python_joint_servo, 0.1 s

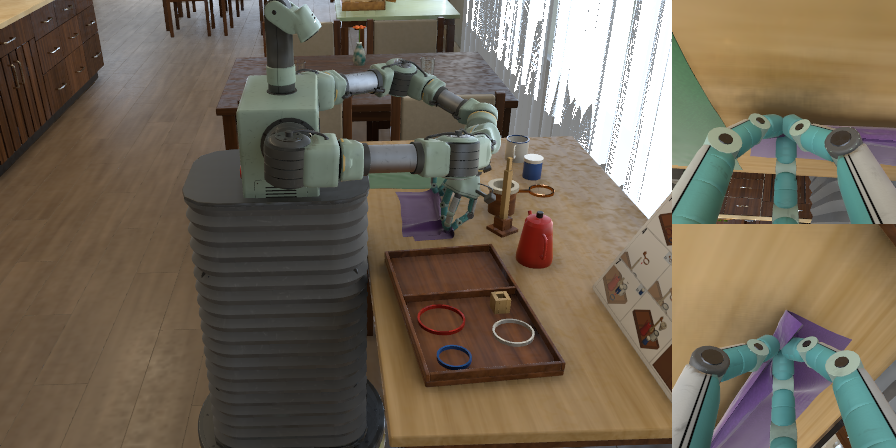R joints 87 -6 -103 66 -109 112 29, 440 66 28, -33 -15 -93, -94 -6 34, 1, tips 0 -13 147, 6 3 147, -5 2 148. L joints 88 41 -105 83 -112 115 -54, 453 283 25, -44 2 -90, 49 -83 -26, 1, tips 0 6 148, 6 -4 147, -12 -5 147. Torso joints 315. Base. Camera 122 -1516 883, 1 88 -47, 100 -2 -2
right.servo_j([1.512, -0.103, -1.792, 1.148, -1.905, 1.953, 0.506])
right.gripper.move(0.001)
right.move_thumb(0.000, -0.013, 0.147)
right.move_index(0.006, 0.003, 0.147)
right.move_middle(-0.005, 0.002, 0.148)
left.servo_j([1.530, 0.715, -1.829, 1.452, -1.953, 2.006, -0.947])
left.gripper.move(0.001)
left.move_thumb(0.000, 0.006, 0.148)
left.move_index(0.006, -0.004, 0.147)
left.move_middle(-0.012, -0.005, 0.147)
torso.move(0.315)
base.move(0.000, 0.000, 0.000)

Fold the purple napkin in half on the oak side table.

right.servo_j([1.507, -0.034, -1.756, 1.292, -1.993, 1.833, 0.668])
right.gripper.move(0.052)
right.move_thumb(0.000, -0.034, 0.147)
right.move_index(0.034, 0.020, 0.146)
right.move_middle(-0.030, 0.017, 0.147)
left.servo_j([1.512, 0.790, -1.756, 1.594, -2.027, 1.862, -0.795])
left.gripper.move(0.055)
left.move_thumb(0.000, 0.036, 0.148)
left.move_index(0.034, -0.019, 0.146)
left.move_middle(-0.034, -0.020, 0.146)
